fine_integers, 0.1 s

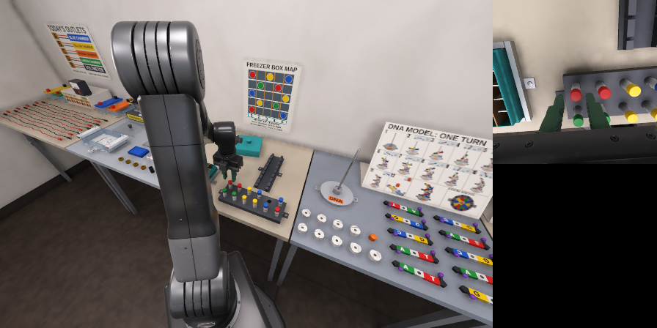R 421 -201 886, 1 0 -100, -76 -65 0, 31. Base. Camera -93 -37 1443, 67 -32 -67, -43 -90 0
42149,-20076,88585,-28485,13201,-88,3111,0,0,0

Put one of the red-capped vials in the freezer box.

42048,-20073,87127,-28487,13217,-80,3111,6,-5,0
